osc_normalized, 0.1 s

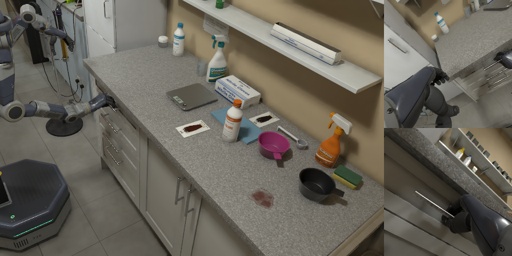R 542 -161 782, 82 1 -57, 57 1 82, 0, tips 15 47 121, 24 49 124, 5 46 123, -11 43 120, -27 49 108. L 401 105 1001, 5 -9 -99, -100 -1 -5, 72, tips 15 -3 124, 21 -90 125, 4 -90 125, -12 -91 121, -28 -92 108. Base. Camera -45 -1511 1797, 52 59 -62, 80 -59 10

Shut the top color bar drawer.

[-0.002, -0.001, 0.002, 0.000, 0.000, 0.000, 0.99, 0.000, 0.000, 0.000, 0.000, 0.000, 0.000, 0.000, 0.000, 0.000, 0.000, 0.000, 0.000, 0.000, 0.000, 0.000, -0.002, 0.001, 0.001, 0.000, 0.000, 0.000, -0.51, 0.000, 0.000, 0.000, 0.000, 0.000, 0.000, 0.000, 0.000, 0.000, 0.000, 0.000, 0.000, 0.000, 0.000, 0.000, 0.000, 0.000, 0.000]
